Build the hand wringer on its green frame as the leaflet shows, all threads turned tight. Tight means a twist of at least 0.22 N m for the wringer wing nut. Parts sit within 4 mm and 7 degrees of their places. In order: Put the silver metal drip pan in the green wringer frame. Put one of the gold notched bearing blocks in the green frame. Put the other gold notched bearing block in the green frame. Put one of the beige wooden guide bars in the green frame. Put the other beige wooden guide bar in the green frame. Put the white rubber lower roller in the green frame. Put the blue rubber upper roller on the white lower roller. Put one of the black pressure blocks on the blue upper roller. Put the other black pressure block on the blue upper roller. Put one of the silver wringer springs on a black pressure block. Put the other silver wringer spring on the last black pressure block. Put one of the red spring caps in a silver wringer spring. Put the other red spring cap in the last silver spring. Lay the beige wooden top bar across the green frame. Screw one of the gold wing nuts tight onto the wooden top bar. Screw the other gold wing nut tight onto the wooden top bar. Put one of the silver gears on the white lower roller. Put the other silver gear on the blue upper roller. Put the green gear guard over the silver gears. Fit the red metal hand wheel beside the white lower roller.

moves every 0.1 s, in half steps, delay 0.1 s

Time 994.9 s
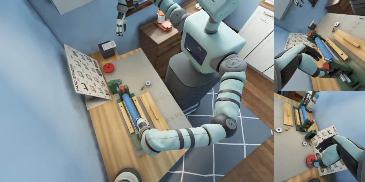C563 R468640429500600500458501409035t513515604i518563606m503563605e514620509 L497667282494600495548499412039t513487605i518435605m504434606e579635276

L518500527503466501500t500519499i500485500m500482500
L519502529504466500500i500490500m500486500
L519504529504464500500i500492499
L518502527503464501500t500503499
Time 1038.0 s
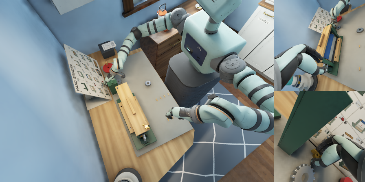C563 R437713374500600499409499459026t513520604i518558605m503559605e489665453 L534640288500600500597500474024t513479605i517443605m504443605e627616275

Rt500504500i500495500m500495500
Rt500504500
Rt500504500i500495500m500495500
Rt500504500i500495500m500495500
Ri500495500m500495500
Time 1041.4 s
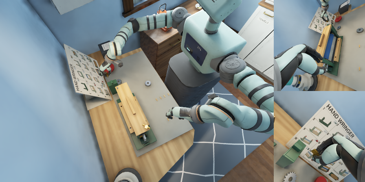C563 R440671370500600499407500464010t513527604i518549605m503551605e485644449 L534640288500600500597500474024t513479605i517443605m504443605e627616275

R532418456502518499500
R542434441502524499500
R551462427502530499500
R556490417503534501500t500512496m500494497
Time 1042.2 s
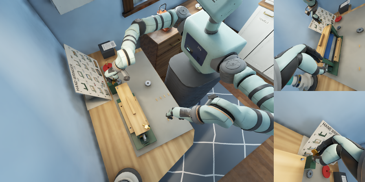C563 R459653342501600501400501504009t513528604i518548605m503551605e496625414 L534640288500600500597500474024t513479605i517443605m504443605e627616275

R502536503498502501500t500514495i499492497
Rt500512496i500494498m500493497
hold
hold
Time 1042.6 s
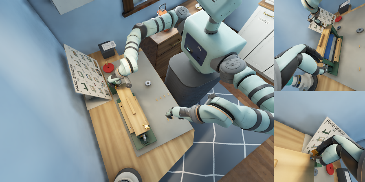C563 R460659340501600501400501507009t513528604i518548605m503551606e497628412 L534640289500600500597500474024t513479605i517443605m504443605e627616275

Rm501493497
hold
hold
R501502506
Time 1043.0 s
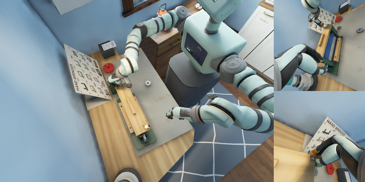C563 R460659340501600501400501507009t513528604i518548605m503551606e497628411 L534640288500600500597500474024t513479605i517443605m504443605e627616275

hold
hold
hold
R504502502501498502500
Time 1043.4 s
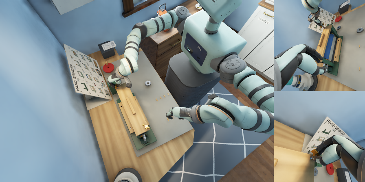C563 R460659340501600501400501507009t513528604i518548605m503551606e496628412 L534640288500600500597500474024t513479605i517443605m504443605e627616275

R505506504
R505510504501500502500
R503510505
R502510503
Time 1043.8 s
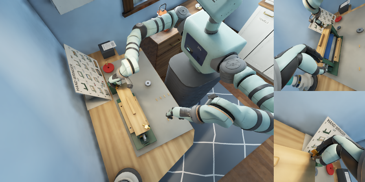C563 R461661340500600502400500506009t513528604i518548605m503551606e496629412 L534640288500600500597500474024t513479605i517443605m504443605e627616275

R502510503
R502508503
hold
hold
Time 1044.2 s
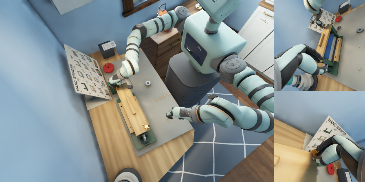C563 R460662340500600502400499506009t513528604i518548605m503551606e496630412 L534640288500600500597500474024t513479605i517443605m504443605e627616275

hold
R502508503496496498500
R500514504494494497500
R500510504495506499500
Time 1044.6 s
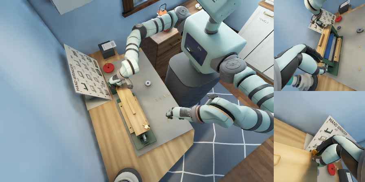C563 R461664340501600501400501504009t513528604i518548605m503551606e496631413 L534640288500600500597500474024t513479605i517443605m504443605e627616275

R500504504497520499500
R502504503500526500500t501512496
R502504503500528500500t502514495i499493497m500492496
R500504504500528500500t503516495i499492497m500491496
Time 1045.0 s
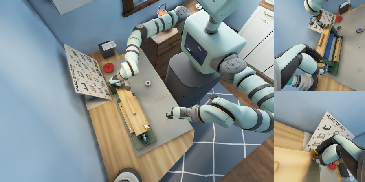C563 R460664340501600499402501519010t512527604i518548605m503551605e497631411 L534640288500600500597500474024t513479605i517443605m504443605e627616275

R500502504500524500500t503518494i499491497m501490496
R502502503500514500500m501491496
Ri499492497
Rt504518494
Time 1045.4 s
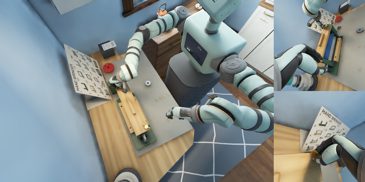C563 R460664340501600499406501533009t512528604i518547605m503551605e500629406 L534640288500600500597500474024t513479605i517443605m504443605e627616275

hold
Rt503514495i499494497m501493497
Rt501505499i500498499m500497499
R500502504t500499500i500501500m500501500
R500500504t500499500i500501500m500501500
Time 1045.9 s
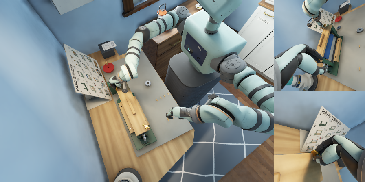C563 R460664340501600499405501533010t512527604i518548605m503552605e500629406 L534640288500600500597500474024t513479605i517443605m504443605e627616275

R503496505t500498500i500502500m500502500
R504492507501500502500t500498500i500502500m500502500
R503488510t500495500i500508500m500505500
R500490509501500502500t501490500i500515500m500510500
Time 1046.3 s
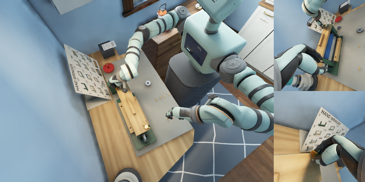C563 R460663340500600500406500533015t512524604i519551605m503554605e500629406 L534640288500600500597500474024t513479605i517443605m504443605e627616275

R495494503t501489500i499516500m500511500
R487498498500494500500i499510500
R481502495500486500500
R478504494500482500500
